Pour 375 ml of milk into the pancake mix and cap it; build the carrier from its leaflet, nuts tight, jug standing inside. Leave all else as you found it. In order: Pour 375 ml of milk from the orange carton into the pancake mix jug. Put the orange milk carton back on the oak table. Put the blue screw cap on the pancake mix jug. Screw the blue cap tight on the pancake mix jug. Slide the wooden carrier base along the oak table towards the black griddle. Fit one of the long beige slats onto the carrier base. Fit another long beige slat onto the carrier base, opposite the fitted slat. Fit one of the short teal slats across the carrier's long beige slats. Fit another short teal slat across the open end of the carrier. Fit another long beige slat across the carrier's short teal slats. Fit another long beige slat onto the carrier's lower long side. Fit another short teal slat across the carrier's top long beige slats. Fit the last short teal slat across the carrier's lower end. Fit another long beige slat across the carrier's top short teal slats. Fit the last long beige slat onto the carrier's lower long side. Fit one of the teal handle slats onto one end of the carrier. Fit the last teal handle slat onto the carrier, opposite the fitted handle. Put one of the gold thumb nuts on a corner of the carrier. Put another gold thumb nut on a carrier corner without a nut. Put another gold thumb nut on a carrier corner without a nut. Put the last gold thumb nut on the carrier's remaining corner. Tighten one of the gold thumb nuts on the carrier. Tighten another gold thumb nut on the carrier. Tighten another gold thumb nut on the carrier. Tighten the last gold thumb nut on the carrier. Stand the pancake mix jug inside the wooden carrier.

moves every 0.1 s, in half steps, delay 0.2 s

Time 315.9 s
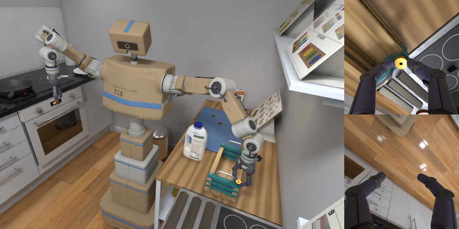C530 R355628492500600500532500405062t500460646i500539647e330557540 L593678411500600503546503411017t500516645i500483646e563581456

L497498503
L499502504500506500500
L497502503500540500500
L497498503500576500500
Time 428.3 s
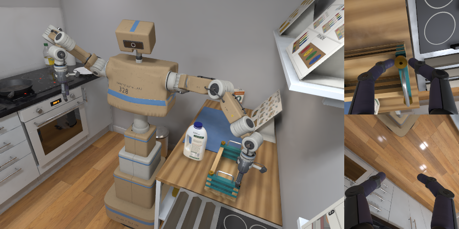C530 R361628501500600500534500406062t500460646i500539647e335557548 L593678411499600499459499409027t500522646i500478647e563586463

L497496503500472500500t500501500
L497496503500496500500
hold
L499496504500496500500t500495500i500506500
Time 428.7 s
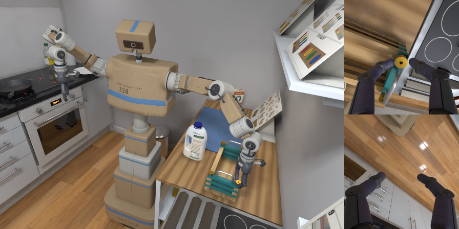C530 R361628501500600500534500406062t500460646i500539647e335557548 L593679412500600500502500400028t500523646i500478647e564588463

L499496504500472500500t500495500
L499496504500452500500t500495500
L500496503500460500500t500498499i500504498
L500496503500492500500t500494498i500510496
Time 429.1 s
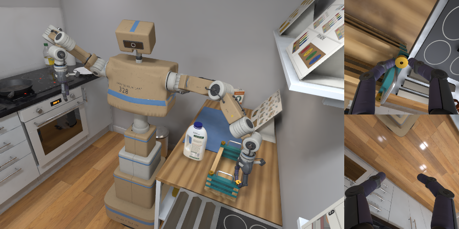C530 R361628501500600500534500406062t500460646i500539647e335557548 L593678412500600500514500401022t500520646i500481647e564588463

L497496503500542500500t500490496i500517493
L497494503498586499500t500489496i500518493
L497494503498606499500t500489496i500519493
L497494503500610500500
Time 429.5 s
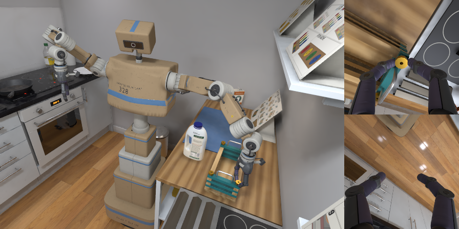C530 R361628501500600500534500406062t500460646i500539647e335557548 L593679412500600500506500400019t500518646i500482646e564589462

L497494503500610500500
L497494503500610500500t500489496
L497494503499612502500
L497494503499602502500
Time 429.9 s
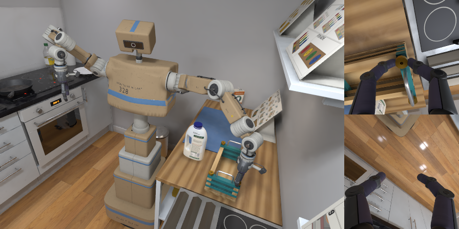C530 R361628501500600500534500406062t500460646i500539647e335557548 L593679412500600500433500425019t500518646i500483647e563586462

L497494503500566500500
hold
hold
hold
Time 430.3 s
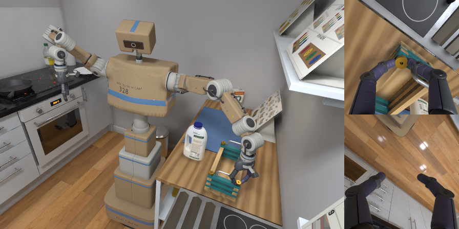C530 R361628501500600500534500406062t500460646i500539647e335557549 L593679412500600501403500475019t500518646i500483647e561585461

Lt500494498i500510497
L497494503497490500500t500501500i500501500
L497494503497450500500t500502500i500498500
L499496504500406500500t500504500i500496500
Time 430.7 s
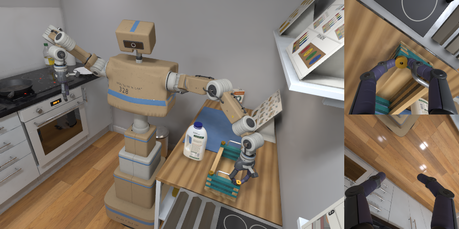C530 R361628501500600500534500406062t500460646i500539647e334557549 L593679412500600500403500475020t500518646i500482647e561585461

L499496504500380500500
L499496502500376500500e510520501
L499496502500374500500
L499498504501386498500
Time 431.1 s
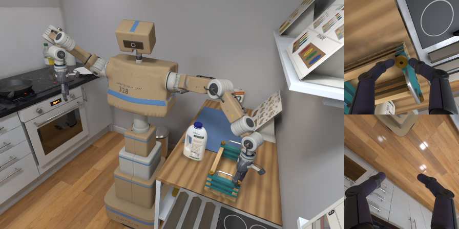C530 R361628501500600500534500406062t500460646i500539647e335557549 L593678412500600499440499420027t500522646i500478647e563585462

L499496504501424498500
Lt500501500i500500499
hold
hold
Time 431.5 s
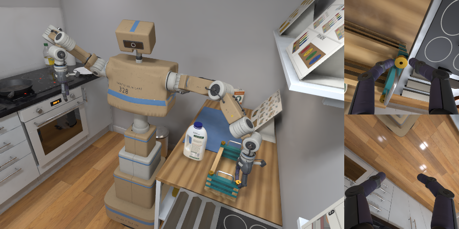C530 R361628501500600500534500406062t500460646i500539647e335557548 L593678412500600500501500400028t500522646i500478647e564588463

L499498504500462500500t500495500i500505500
L499498504500430500500t500495500i500504500
L499498504500442500500i500504500
L497496503500486500500t500499500i500501500
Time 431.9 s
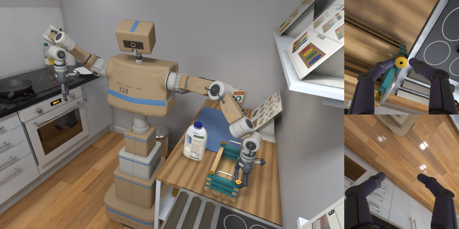C530 R361628501500600500534500406062t500460646i500539647e335557548 L593679412500600500518500402025t500521646i500480646e564589462

L497496503500544500500t500496499i500507498
L497494503500590500500t500492497i500514495
L499494504500614500500t500488495i500518493
L499496504498618499500
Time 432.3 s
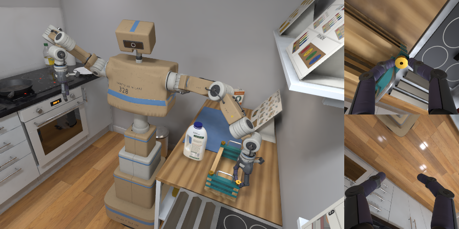C530 R361628501500600500534500406062t500460646i500539647e335557548 L593679412500600500514500401021t500519646i500481647e564589462

L497494503498618499500t500488495i500518493
L499494504499618502500
L499494504499616502500
L497494503500606500500t500488496
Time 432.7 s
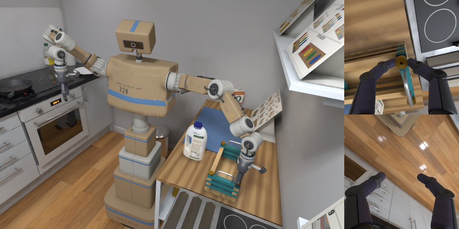C530 R361628501500600500534500406062t500460646i500539647e335557548 L593679412500600500435500424019t500518645i500482646e563586462

L497494503500568500500
L497494503500528500500
hold
hold
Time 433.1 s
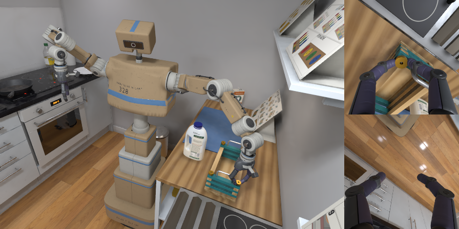C530 R361628501500600500534500406062t500460646i500539647e334557549 L593679412500600500403500475019t500518646i500482646e561585462

L499494504499498502500t500491497i500513495
L499494504499488502500t500497499i500505499
L497494503498448499500t500501500i500499500
L499496502498404499500t500503500i500497500
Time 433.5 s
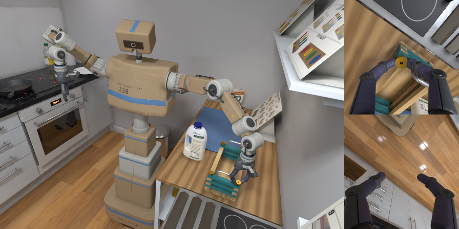C530 R361628501500600500534500406062t500460646i500539647e334557549 L593679412499600500403499475019t500518646i500482646e562585462

L497496503500382500500t500503500i500497500
L499496504500376500500
L499496504500376500500i500499500e507522498
L497496503500384500500t500501500
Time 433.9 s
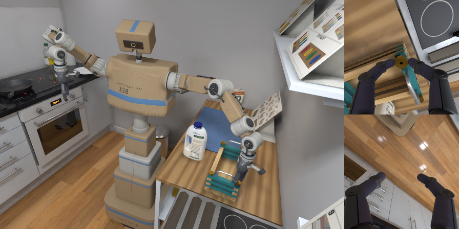C530 R361628501500600500534500406062t500460646i500539647e334557549 L593678412500600499439499421026t500521646i500479647e563585463

L499496504503424500500i500499500
L499496504501470498500t500501500
hold
hold
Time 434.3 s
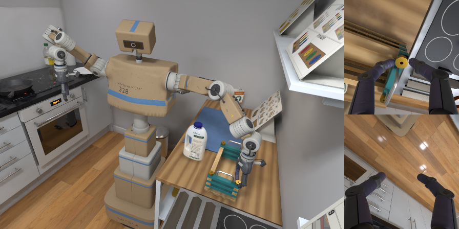C530 R361628501500600500534500406062t500460646i500539647e335557548 L593678412500600500501500400028t500522646i500478647e564588463

L499496504500464500500t500495500i500505500
L497496503500430500500
L497496503500442500500t500495500i500505500
L497496503500486500500t500499500i500501500
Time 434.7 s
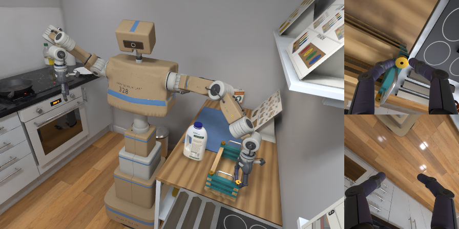C530 R361628501500600500534500406062t500460646i500539647e335557549 L593678412500600500518500402025t500521646i500480647e564588463

L499496504500544500500t500495498i500507497
L499496504500590500500t500490496i500514494
L497496503500614500500t500487495i500519493
L497496503500618500500i500517493
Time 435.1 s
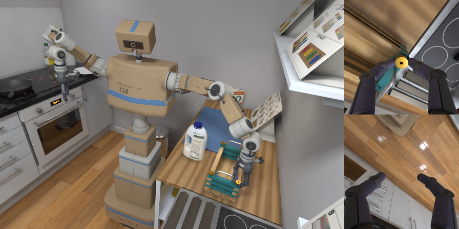C530 R361628501500600500534500406062t500460646i500539647e335557548 L593679412500600500515500401021t500519646i500482647e564589463

L497494503500618500500i500517493
L499494504500618500500
L499494504499618502500
L497496503499608502500
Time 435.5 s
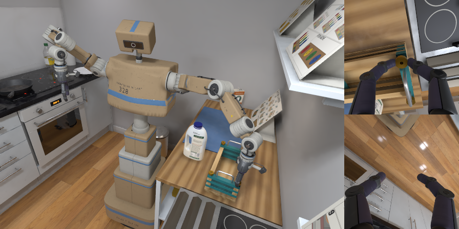C530 R361628501500600500534500406062t500460646i500539647e335557549 L593679412500600500436500423019t500518646i500482646e563586462

L497494503500568500500
L497494503500526500500
hold
hold
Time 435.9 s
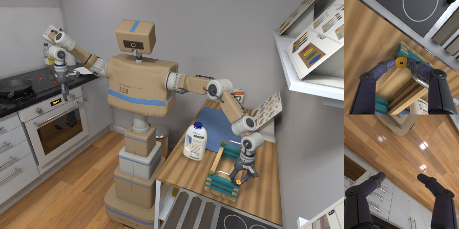C530 R361628501500600500534500406062t500460646i500539647e335557549 L593679412500600500403500475019t500518646i500482646e562585462

Lt500491497i500513496
L497494503498490499500t500497499i500505499
L499494502498450499500t500501500i500499500
L500496503500406500500t500503500i500497500
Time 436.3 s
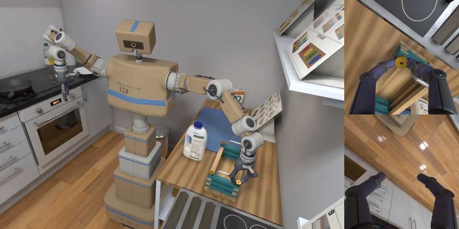C530 R361628501500600500534500406062t500460646i500539647e334557549 L593679412500600500403500475019t500518646i500482646e562585462

L499496504500382500500t500504500i500497499
L499496504500376500500
L497496503500376500500
L497496503500384500500i500499500
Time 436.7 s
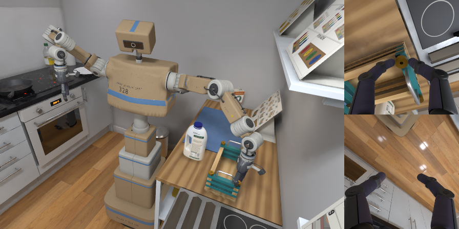C530 R361628501500600500534500406062t500460646i500539647e335557549 L593678412500600500439500421026t500522646i500479646e563585462

L499498504501426498500
L499496504501470498500
Lt500501500
hold
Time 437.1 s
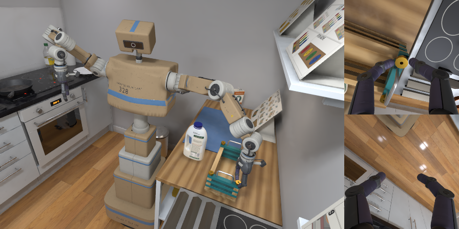C530 R361628501500600500534500406062t500460646i500539647e335557548 L593679412500600500501500400028t500522646i500478646e564588463

L497496503500496500500t500495500i500504500
L497496503498460499500t500495500e503518497
L497496503498428499500t500495500
L499498504500444500500t500499499
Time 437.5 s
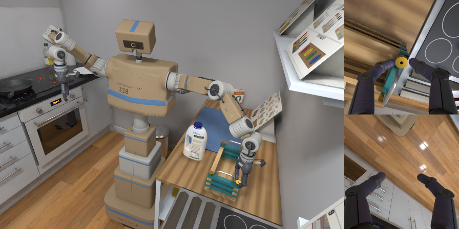C530 R361628501500600500534500406062t500460646i500539647e335557548 L593678412500600500506500400025t500521646i500479646e564588462

L499498504500484500500t500494497i500508497
L499496504500544500500t500490496i500514495
L499494504500592500500t500488496i500516494
L497494503500616500500
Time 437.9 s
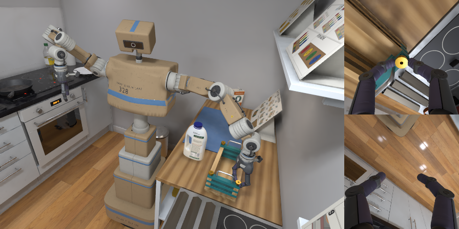C530 R361628501500600500534500406062t500460646i500539647e335557548 L593679412500600500533500405021t500519645i500482646e565590462

L497494503500620500500
L499494504500620500500i500516494
L499494504499620502500
L499496504499618502500
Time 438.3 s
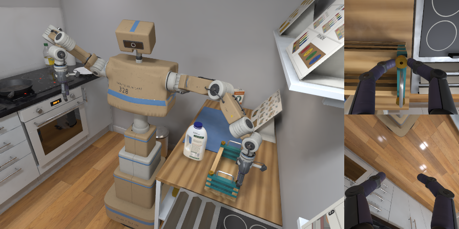C530 R361628501500600500534500406062t500460646i500539647e335557549 L593679412500600500455500411019t500518645i500482646e564587462

L499494502499612502500
L499494502500574500500
hold
hold
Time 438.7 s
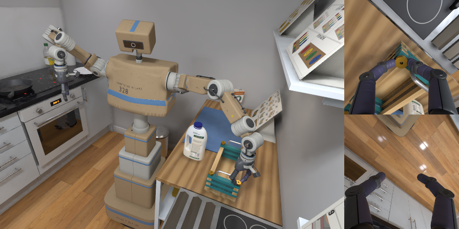C530 R361628501500600500534500406062t500460646i500539647e334557549 L593679412499600500404500471019t500518646i500482646e562585462

hold
Lt500494498i500508497
L497494503498490499500t500501500i500501500
L497496503498450499500t500502500i500498500
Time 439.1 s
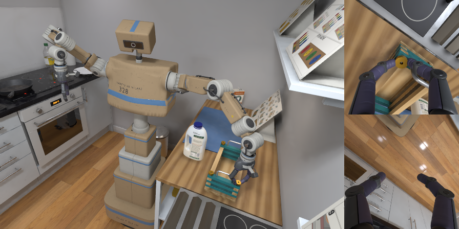C530 R361628501500600500534500406062t500460646i500539647e335557548 L593679412500600500403500475019t500518646i500482646e562585462

L499496502498406499500t500503500i500497500
L499496504500382500500
L499496504500374500500
L499496504500374500500
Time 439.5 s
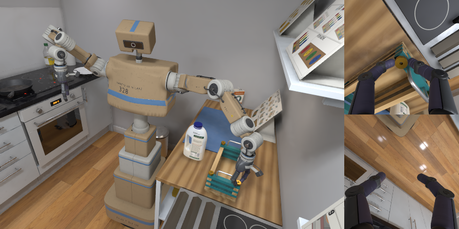C530 R361628501500600500534500406062t500460646i500539647e335557548 L593679411500600499423500437025t500521646i500479646e563585462

L497496503500382500500t500501500
L497496503500428500500i500499500
L497496503500472500500t500501500
L499496504t500501500
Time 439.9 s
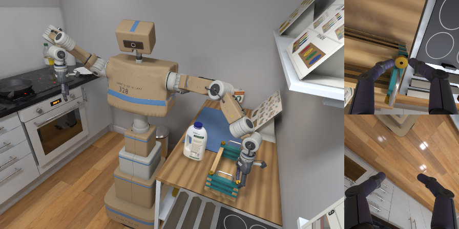C530 R361628501500600500534500406062t500460646i500539647e335557548 L593679412500600500496500400027t500522646i500479646e564588463

hold
L499496504500494500500t500496500i500504500
L499496504501460498500
L499496504501428498500t500496500
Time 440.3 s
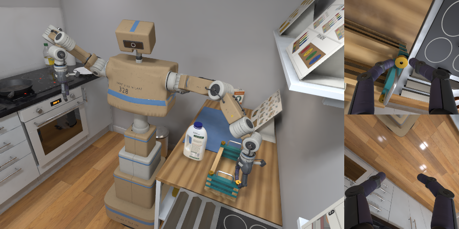C530 R361628501500600500534500406062t500460646i500539647e335557548 L593679412500600500502500400028t500523646i500478646e564588463

L497496503500442500500t500501500i500504500
L497496503500482500500t500497499i500503499
L499496504500544500500t500493498i500509497
L499496504500592500500t500488496i500515494
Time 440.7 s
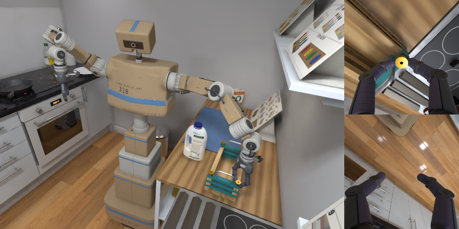C530 R361628501500600500534500406062t500460646i500539647e335557548 L593679412500600500537500407022t500520646i500481646e564589462

L499496504500614500500t500488496i500516494
L497496503498622499500t500488496i500517494
L497496503499618502500i500516494
L499496504499618502500
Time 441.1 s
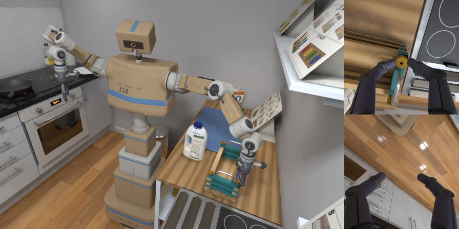C530 R361628501500600500534500406062t500460646i500539647e335557548 L593679412501600501474501403019t500518646i500483646e564587462

L499496504500620500500
L499496504500612500500
L499494504500572500500
hold
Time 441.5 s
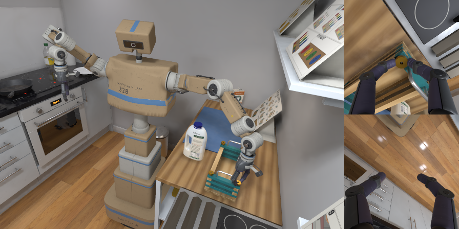C530 R361628501500600500534500406062t500460646i500539647e335557548 L593679412500600500411500455019t500518646i500483646e562585462

L499496504499504502500
hold
hold
Lt500491497i500512496
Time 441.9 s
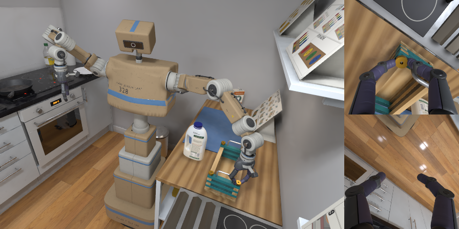C530 R361628501500600500534500406062t500460646i500539647e334557549 L593679412500600500403500476019t500518646i500483646e561585462

L499496502500490500500t500497499i500504499
L499496502500448500500t500501500i500499500
L497496503498404499500t500503500i500497500
L497496503498382499500t500503500i500497500
